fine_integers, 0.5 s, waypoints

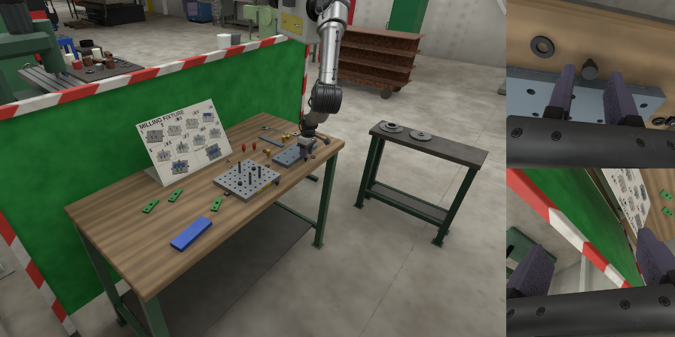R 513 -150 1552, 0 0 -100, 0 100 0, 94. L 82 226 931, 0 0 -100, 90 44 0, 35. Base. Camera 812 1341 1739, -30 -77 -57, -93 37 -1
51276,-14964,155182,0,31411,-11,9400,8196,22554,93148,-16604,-26618,10,3451,0,0,0

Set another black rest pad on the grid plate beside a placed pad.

51277,-14962,155187,0,31411,-15,9400,8024,22536,91047,-16546,-26617,9,3451,-2,1,1
